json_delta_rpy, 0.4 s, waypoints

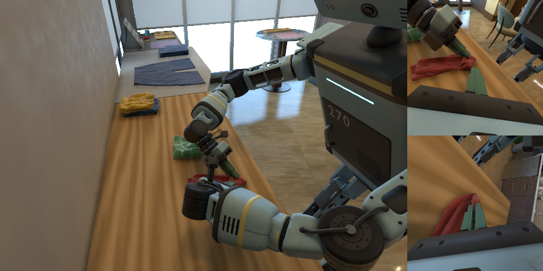R 411 -122 836, -52 55 -65, -43 49 76, 4. L 457 -28 889, -62 -61 -50, -70 71 0, 0. Base. Camera 652 506 1445, -18 -82 -55, -97 24 -4

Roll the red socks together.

{"right": {"position": {"x": 6.5, "y": -8.0, "z": -2.7}, "rotation": {"roll": 0.8, "pitch": 0.4, "yaw": 2.9}, "grip": 0.02}, "left": {"position": {"x": 0.1, "y": 0.1, "z": -0.1}, "grip": 0.03}, "base": {"forward": 0.0, "left": 0.1, "turn_left": 0.0}}
